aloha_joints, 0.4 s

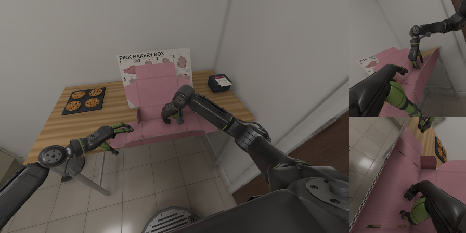R joints 46 28 -45 92 48 -81 -29, 534 -144 886, 14 -33 -93, 42 88 -25, 34, tips 15 22 124, 23 72 125, 6 71 125, -10 41 66, -22 39 60. L joints 24 51 -37 109 98 -35 -36, 450 108 932, 15 -54 -83, -52 67 -53, 96, tips 15 13 123, 24 -106 124, 6 -107 125, -10 -40 66, -22 -39 60. Torso joints 453. Base. Head -17 48. Camera 97 -21 1421, 64 -19 -74, -29 -96 0
[0.410, 0.885, -0.652, 1.900, 1.702, -0.604, -0.627, 1.00, 0.015, 0.013, 0.123, 0.024, -0.106, 0.124, 0.006, -0.107, 0.125, -0.010, -0.040, 0.066, -0.022, -0.039, 0.060, 0.808, 0.495, -0.794, 1.607, 0.846, -1.408, -0.511, 0.36, 0.015, 0.022, 0.124, 0.023, 0.072, 0.125, 0.006, 0.071, 0.125, -0.010, 0.041, 0.066, -0.022, 0.039, 0.060, 0.453, 0.000, 0.000, 0.000, -0.291, 0.832]

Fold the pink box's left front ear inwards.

[0.452, 0.728, -0.629, 1.770, 1.876, -0.743, -0.883, 1.00, 0.015, 0.012, 0.123, 0.024, -0.106, 0.124, 0.006, -0.107, 0.125, -0.010, -0.040, 0.066, -0.021, -0.039, 0.060, 0.807, 0.491, -0.801, 1.597, 0.838, -1.405, -0.512, 0.40, 0.015, 0.022, 0.125, 0.024, 0.080, 0.126, 0.006, 0.071, 0.125, -0.010, 0.041, 0.066, -0.021, 0.039, 0.060, 0.453, 0.000, 0.000, 0.000, -0.290, 0.832]
